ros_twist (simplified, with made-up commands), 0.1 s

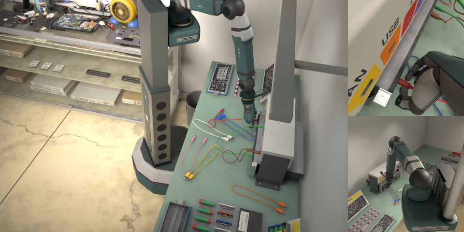R 301 -478 56, 53 21 -82, -53 -68 -51, 8, tips 17 31 107, 18 62 107, 6 45 64. Base. Camera -497 -1496 1255, 24 68 -69, 95 -33 0

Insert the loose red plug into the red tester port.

twist: {linear: {x: -0.055, y: 0.008, z: 0.050}, angular: {x: -0.01, y: 0.01, z: -0.08}}
gripper: {position: 0.012}
thumb: {thumb_x: 0.000, thumb_y: 0.000, thumb_z: 0.000}
index: {index_x: -0.001, index_y: -0.006, index_z: 0.011}
middle: {middle_x: 0.000, middle_y: -0.004, middle_z: 0.022}
cmd_vel: {linear: {x: 0.000, y: 0.000}, angular: {z: 0.00}}
